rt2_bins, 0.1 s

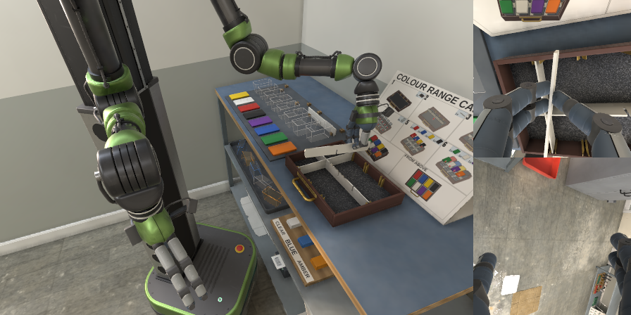R 294 -427 174, 46 -31 -83, 69 -47 56, 126, tips 0 -75 146, 12 74 147, -12 74 147. L 587 169 113, -9 15 -98, 40 -90 -17, 0, tips 0 7 145, 12 -8 147, -12 -8 147. Base. Camera 513 -628 643, -31 73 -60, 94 33 -9

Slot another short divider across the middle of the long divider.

0 128 128 128 128 128 128 0 128 128 128 128 128 128 128 128 128 130 121 124 127 127 138 255 128 128 128 128 128 128 128 128 128 128 128 128
